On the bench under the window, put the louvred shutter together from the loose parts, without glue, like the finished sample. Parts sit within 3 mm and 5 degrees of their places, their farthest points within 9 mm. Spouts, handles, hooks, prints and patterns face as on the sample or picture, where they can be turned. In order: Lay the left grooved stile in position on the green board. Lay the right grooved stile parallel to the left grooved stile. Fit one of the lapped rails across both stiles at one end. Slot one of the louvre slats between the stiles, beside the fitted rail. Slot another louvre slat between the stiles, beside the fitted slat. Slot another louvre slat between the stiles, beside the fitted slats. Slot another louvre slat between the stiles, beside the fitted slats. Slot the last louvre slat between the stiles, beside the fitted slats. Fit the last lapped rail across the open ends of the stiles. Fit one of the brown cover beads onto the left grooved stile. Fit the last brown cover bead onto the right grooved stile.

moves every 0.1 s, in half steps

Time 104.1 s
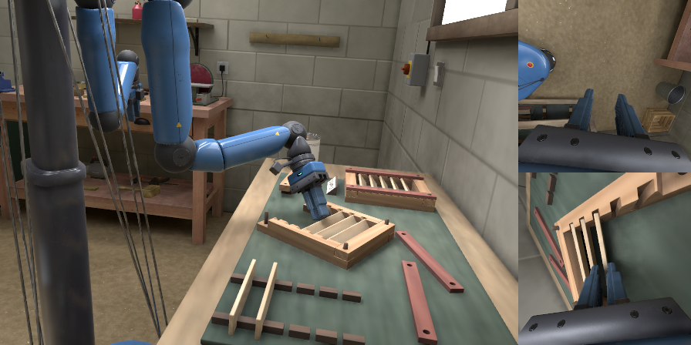C517 R544598487532575442443564551013e454562486 L379577660499597525519475595037e381562576

R488442472504494505512
R492460439508490512500
R491484410512484517500
R487498399515482518500
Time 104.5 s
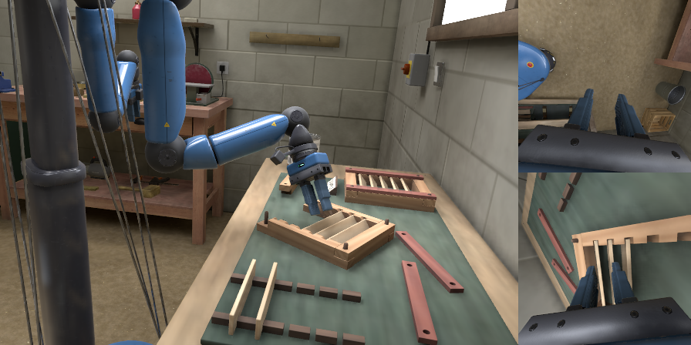C517 R541591472529583452432553550025e449562484 L379577660499597525519475595037e381562576

R482502398513482519500
R477502400511482520500
R472502400511482520500
R467502402511482520500
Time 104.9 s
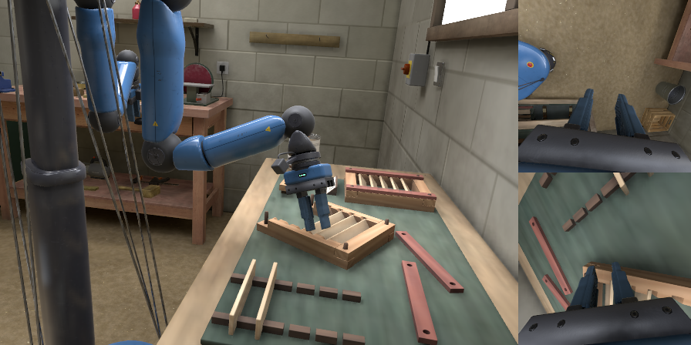C517 R536592450522591464418538544025e447562485 L379577660500597525519475595037e381562576

R461502403510482522500
R455502403510480522500
R451504405508480523500
R445502407506482523500
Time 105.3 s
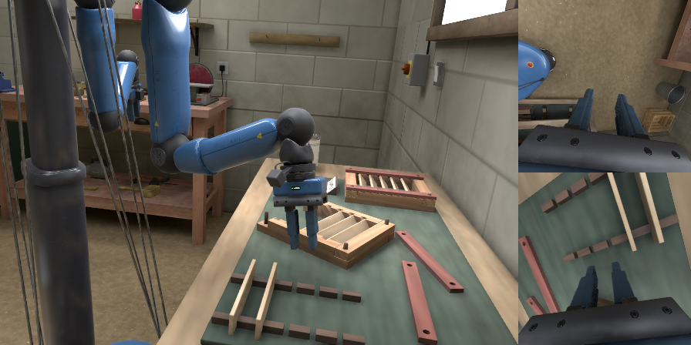C517 R525592429512596474408520533025e453562483 L379577659499597525519475595037e381562576

R440502410506482525500
R438502417506482523500
R441504425505484521500
R455506441504488518500
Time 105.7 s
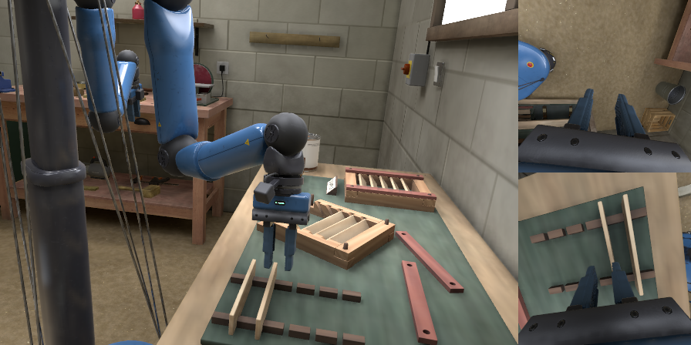C517 R512593411499598479402504521025e458562477 L379577659500597525519475595037e381562576

R471508463502492512500
R485506482
hold
hold
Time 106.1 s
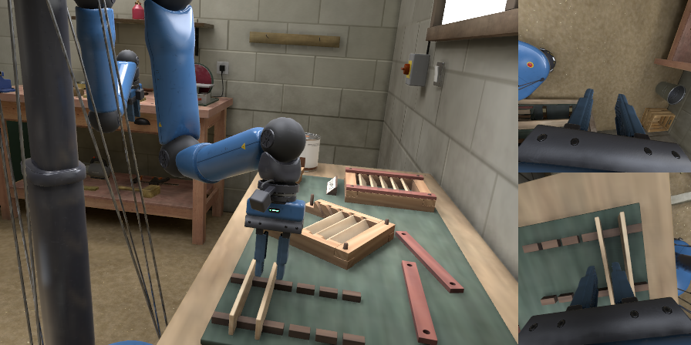C517 R509594408496598480402500518025e460561475 L379577659499597525519475595037e381562576

hold
R500516500
R498534501499500503500
R498538501
